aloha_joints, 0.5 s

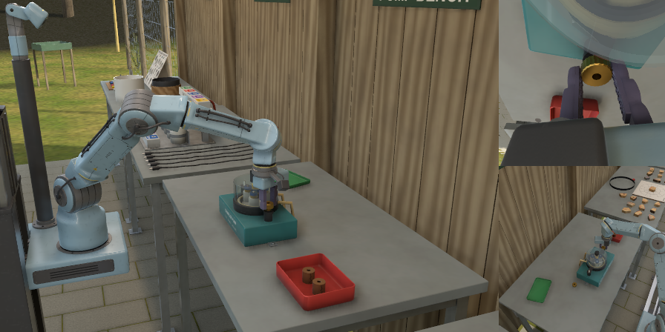R joints 58 44 46 79 -56 84 -149, 550 -315 113, 0 0 -100, 91 42 0, 28. Torso joints 395. Base. Camera 102 -1548 671, 30 90 -32, 95 -32 -1
[1.014, 0.764, 0.803, 1.372, -0.984, 1.469, -2.595, 0.39, 0.395, 0.000, 0.000, 0.000]

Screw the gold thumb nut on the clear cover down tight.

[0.970, 0.724, 0.718, 1.398, -0.897, 1.426, -1.957, 0.28, 0.394, 0.000, 0.000, 0.000]
